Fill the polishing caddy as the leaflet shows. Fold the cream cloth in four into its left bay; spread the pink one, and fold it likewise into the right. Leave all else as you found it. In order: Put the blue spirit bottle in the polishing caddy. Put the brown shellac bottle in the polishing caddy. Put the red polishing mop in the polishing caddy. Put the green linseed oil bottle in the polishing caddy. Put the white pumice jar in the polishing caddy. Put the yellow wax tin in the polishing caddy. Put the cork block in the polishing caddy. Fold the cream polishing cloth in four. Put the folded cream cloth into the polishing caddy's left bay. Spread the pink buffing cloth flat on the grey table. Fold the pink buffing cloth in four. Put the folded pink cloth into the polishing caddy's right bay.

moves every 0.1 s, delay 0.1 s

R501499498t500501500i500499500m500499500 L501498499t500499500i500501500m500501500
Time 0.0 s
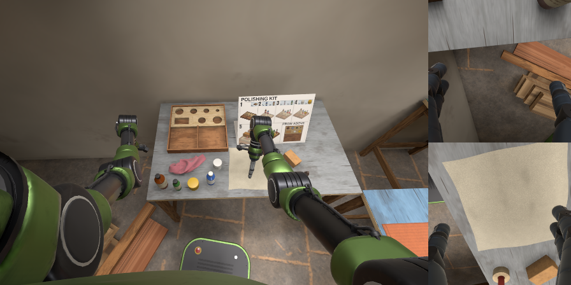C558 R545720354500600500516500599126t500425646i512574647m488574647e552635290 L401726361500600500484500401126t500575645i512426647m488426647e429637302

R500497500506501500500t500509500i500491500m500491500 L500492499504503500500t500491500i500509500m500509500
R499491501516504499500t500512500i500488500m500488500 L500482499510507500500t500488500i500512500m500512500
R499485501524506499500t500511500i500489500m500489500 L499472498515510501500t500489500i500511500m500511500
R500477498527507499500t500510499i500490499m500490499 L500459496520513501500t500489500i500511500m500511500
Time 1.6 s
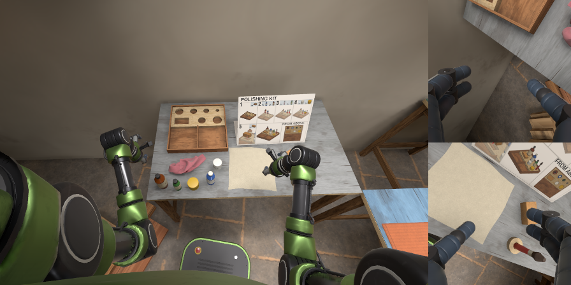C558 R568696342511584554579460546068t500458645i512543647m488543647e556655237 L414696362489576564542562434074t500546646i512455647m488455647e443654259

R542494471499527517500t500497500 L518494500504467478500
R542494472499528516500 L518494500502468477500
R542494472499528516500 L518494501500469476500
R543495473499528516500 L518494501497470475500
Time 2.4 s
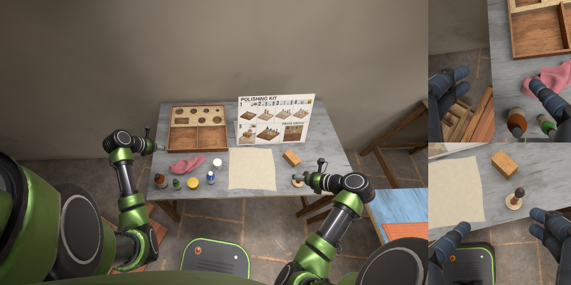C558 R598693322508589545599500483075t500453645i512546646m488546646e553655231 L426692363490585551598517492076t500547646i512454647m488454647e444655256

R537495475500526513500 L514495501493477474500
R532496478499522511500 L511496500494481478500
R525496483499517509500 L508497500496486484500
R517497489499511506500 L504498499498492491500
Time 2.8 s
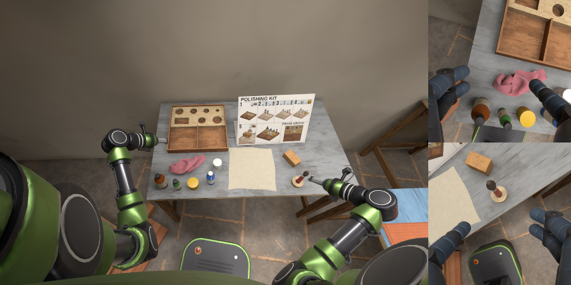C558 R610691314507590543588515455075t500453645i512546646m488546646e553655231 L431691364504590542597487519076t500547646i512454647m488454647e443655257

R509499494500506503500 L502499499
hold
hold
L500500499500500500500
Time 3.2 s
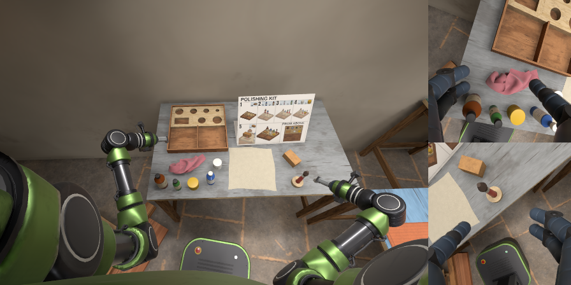C558 R614691312506590542584518448075t500453645i512546646m488546646e553655232 L432690364506591542596483523076t500547646i512454647m488454647e443655257

hold
hold
R500499498 L500499499
L500499498
R499499498
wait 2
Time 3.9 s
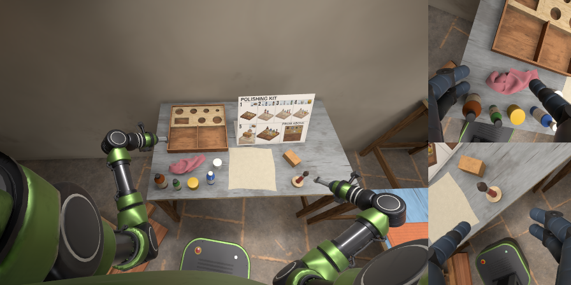C558 R614691312507591542584518448075t500453645i512546646m488546646e553655232 L432691364506591541596483524076t500547646i512454647m488454647e443655257

hold
R502497486497506500500t500504500i500496500m500496500
R504494472494512501500t500506500i500494500m500494500
R507491453490519502500t500510499i500493500m500493500
R509489441487524502500t500503500i500497500m500497500
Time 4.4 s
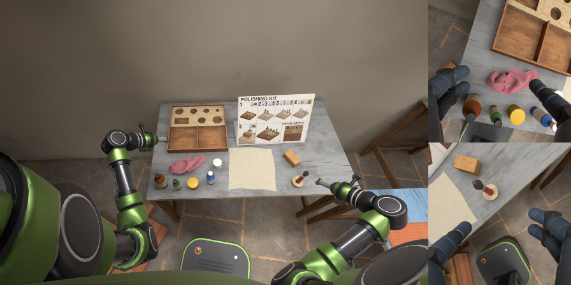C558 R614690308509592539580517443070t500456646i512543646m488543646e551655231 L432691364506591541596483524076t500547646i512454647m488454647e443655257

R510487433485528503500t500505500i500495500m500495500
R511487430484529503500t500506500i500496500m500496500
R512487428484530503500t500520496i500485498m500485498 L500499499
R512487428483530503500t500504500i500497500m500497500
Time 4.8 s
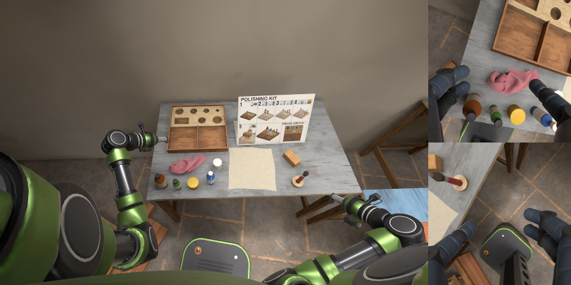C558 R618686286514597520558508419058t500463645i512538646m488538646e543654228 L432691364506591541596483524076t500547646i512454647m488454647e443655257

R512488430483530503500t500496501
R511488434484528502500
R509490445487523502500
R507493459490517501500
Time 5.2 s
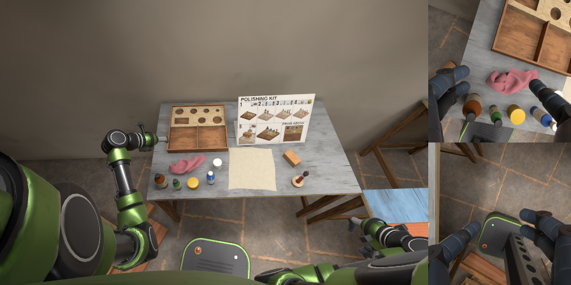C558 R622682261514599496526492404051t500466645i512534646m488534646e539653230 L432690364506591541596483524076t500547646i512454647m488454647e443655257

R505495476494510501500
R502498488
hold
hold
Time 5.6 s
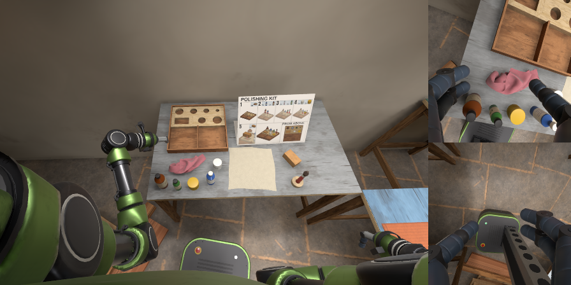C558 R624680250510598486511484402053t500464646i512534646m488534646e540654232 L432690364506591541596483524076t500547646i512454647m488454647e443655257

hold
hold
B504500501
B512499504
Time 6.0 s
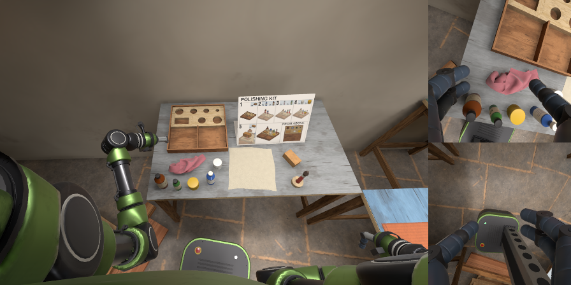C558 R624680250510598485511484402053t500464646i512534646m488534646e540654231 L432690364506591541596483524076t500547646i512454647m488454647e443655257

B522498507
B530497510
R502501505 B537497512
B543496514
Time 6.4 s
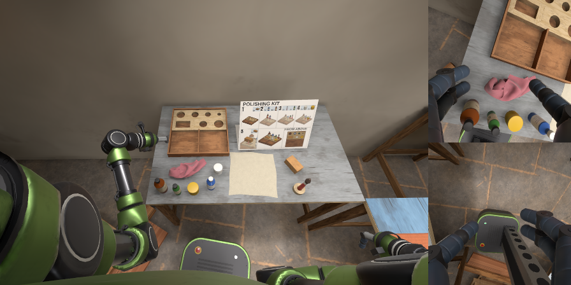C558 R624680251511598485511484402053t500464646i512534646m488534646e540654231 L432690364506591542596482523076t500547646i512454647m488454647e443655257

B549496516
B553495517
B556495518
B558495519
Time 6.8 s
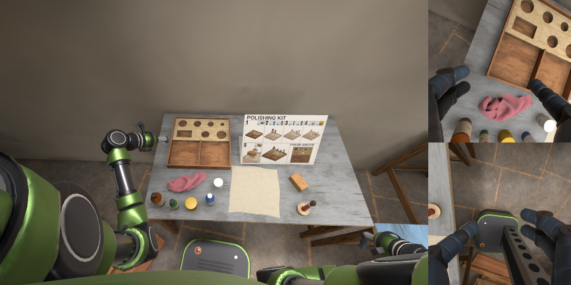C558 R624680250510598485511484402053t500464646i512534646m488534646e539654229 L432690364506591542596483523076t500547646i512454647m488454647e443655255

B559496519
B558496519
B556496518
B552496517
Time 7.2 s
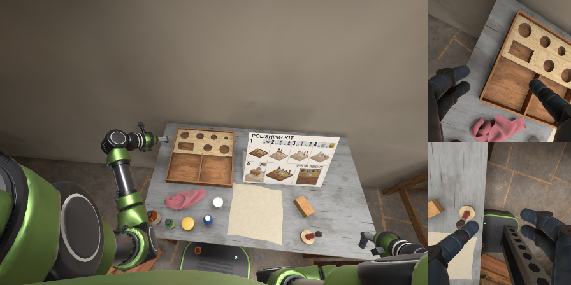C558 R624680250510598485511484402053t500464646i512534646m488534646e539654228 L432690363506591541596483524076t500547646i512454647m488454647e442655254

B547496516
B541496514
B534497511
B526497508
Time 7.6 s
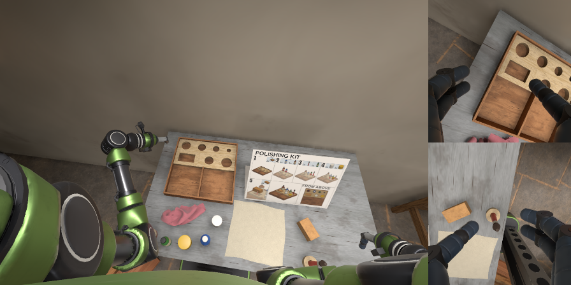C558 R624680249510598485511484402053t500464646i512534646m488534646e539654228 L432691363506591541596483524076t500547646i512454647m488454647e443654254

B518498506
B510499504
hold
hold
